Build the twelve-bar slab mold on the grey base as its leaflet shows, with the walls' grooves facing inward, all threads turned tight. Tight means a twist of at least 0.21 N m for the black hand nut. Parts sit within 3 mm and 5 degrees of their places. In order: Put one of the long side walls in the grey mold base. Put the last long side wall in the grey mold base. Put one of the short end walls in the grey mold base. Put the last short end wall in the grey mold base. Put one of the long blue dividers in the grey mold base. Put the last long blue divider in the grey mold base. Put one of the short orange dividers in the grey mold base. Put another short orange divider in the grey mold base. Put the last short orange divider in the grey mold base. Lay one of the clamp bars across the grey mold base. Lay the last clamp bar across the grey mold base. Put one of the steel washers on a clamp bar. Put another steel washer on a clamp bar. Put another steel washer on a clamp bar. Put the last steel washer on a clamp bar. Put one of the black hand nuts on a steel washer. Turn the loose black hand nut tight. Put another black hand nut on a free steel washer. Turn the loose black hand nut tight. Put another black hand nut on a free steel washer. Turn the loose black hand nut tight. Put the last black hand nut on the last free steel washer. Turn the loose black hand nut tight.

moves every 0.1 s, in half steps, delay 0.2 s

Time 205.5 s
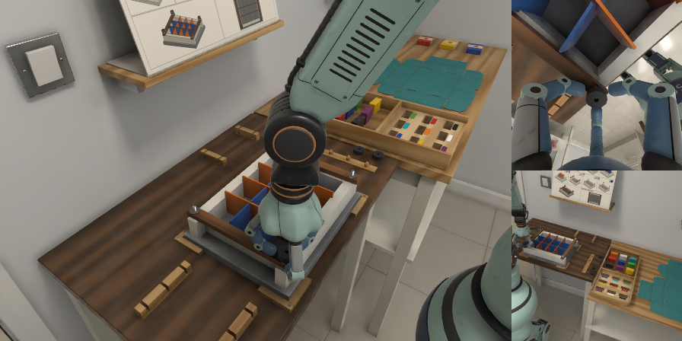C537 R512618341500600501593500463036t500474632i523513632m478513633e559483332

Rt500503500i496498500m504498500
Rt500498500m504498500
Rt500499499i499500500m501499499
Rt500507496i491495494m510494493
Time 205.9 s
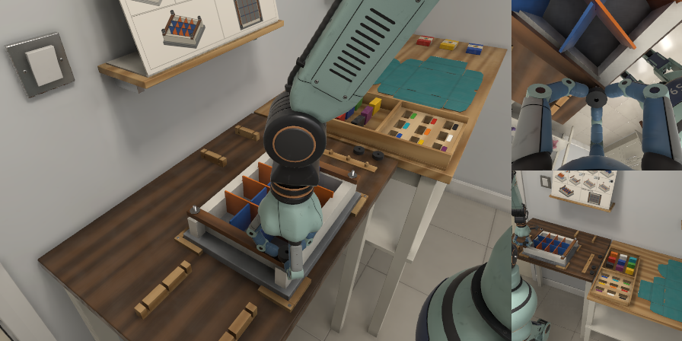C537 R512618341500600501593500463026t500478633i518511632m482511633e559483332

Rt500515491i482489486m519489485
Rt500519488i476486479m524486478
R500500500500508500500i477487480m524487479
R502498501500546500500m523488481
R502498501499586502500t500515490i479488483m521490483
